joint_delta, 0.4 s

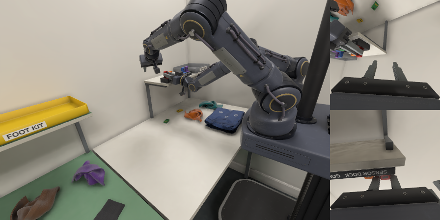R joints -66 89 -63 88 53 -46 11, 674 49 374, 97 0 23, 0 100 0, 27. L joints 32 33 44 81 -18 29 -30, 666 199 434, 69 -44 -58, 53 85 0, 45. Torso joints 552. Base. Camera -5 784 563, 65 -65 -41, -73 -67 -9

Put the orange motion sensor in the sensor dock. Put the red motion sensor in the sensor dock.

R502509501497506497502473 L499499499501500499501500
